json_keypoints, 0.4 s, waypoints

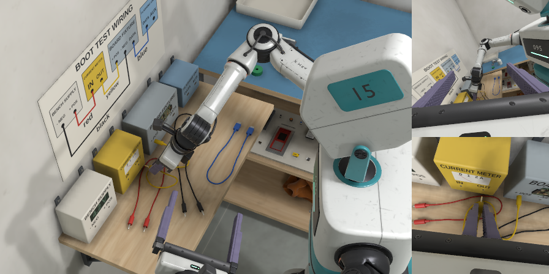R 572 -220 53, 49 -15 -86, -30 -96 0, 11. L 378 145 402, -5 -100 -7, -95 7 -32, 128. Camera 279 835 1427, 9 -65 -75, -99 -12 -1
{"right": {"points": [512.6, -201.5, 155.5, 576.5, -204.8, 52.8, 567.3, -234.5, 52.7]}, "left": {"points": [384.9, 264.6, 410.4, 308.5, 150.5, 378.8, 448.5, 139.7, 425.5]}}

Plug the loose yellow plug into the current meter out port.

{"right": {"points": [520.3, -202.8, 146.8, 582.4, -212.8, 44.1, 575.9, -231.9, 44.0]}, "left": {"points": [384.9, 264.5, 410.5, 308.5, 150.3, 378.8, 448.5, 139.6, 425.6]}}
